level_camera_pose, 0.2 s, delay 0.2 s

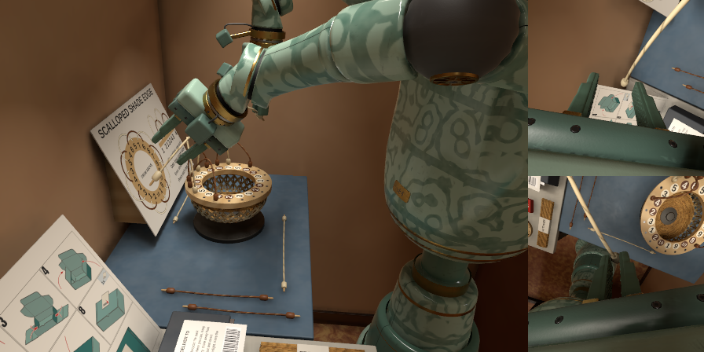R 0 260 813, -6 100 -5, -52 1 86, 11. L -149 279 646, -69 66 28, 70 72 3, 45. Base. Camera 651, 1 46 89, 100 -3 0
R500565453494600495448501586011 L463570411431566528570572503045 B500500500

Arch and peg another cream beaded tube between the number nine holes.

R500565453494600495448501586000 L462577409432571520573568508034
